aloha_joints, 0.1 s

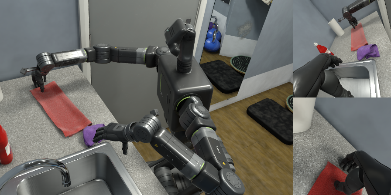R joints 86 26 -70 54 43 -96 85, 663 -303 927, -4 8 -100, 45 -89 -9, 38, tips 15 20 124, 21 75 125, 4 72 125, -12 73 122, -28 73 109. L joints 115 89 -83 129 107 -64 2, 364 268 1080, 13 -12 -98, -73 66 -18, 96, tips 15 9 124, 21 -103 125, 4 -102 126, -12 -103 122, -28 -102 104. Torso joints 252. Base. Camera 483 992 1920, -23 -74 -64, -97 22 9
[2.012, 1.545, -1.453, 2.250, 1.870, -1.114, 0.035, 1.00, 0.015, 0.009, 0.124, 0.021, -0.103, 0.125, 0.004, -0.102, 0.126, -0.012, -0.103, 0.122, -0.028, -0.102, 0.104, 1.501, 0.452, -1.228, 0.949, 0.743, -1.683, 1.486, 0.40, 0.015, 0.020, 0.124, 0.021, 0.075, 0.125, 0.004, 0.072, 0.125, -0.012, 0.073, 0.122, -0.028, 0.073, 0.109, 0.252, 0.000, 0.000, 0.000]

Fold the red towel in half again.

[2.012, 1.542, -1.452, 2.248, 1.871, -1.115, 0.036, 1.00, 0.015, 0.009, 0.125, 0.021, -0.103, 0.125, 0.004, -0.102, 0.125, -0.012, -0.102, 0.122, -0.028, -0.102, 0.104, 1.490, 0.450, -1.229, 0.956, 0.746, -1.687, 1.493, 0.31, 0.015, 0.025, 0.124, 0.021, 0.071, 0.125, 0.004, 0.067, 0.125, -0.012, 0.068, 0.122, -0.028, 0.068, 0.109, 0.251, 0.000, 0.000, 0.000]
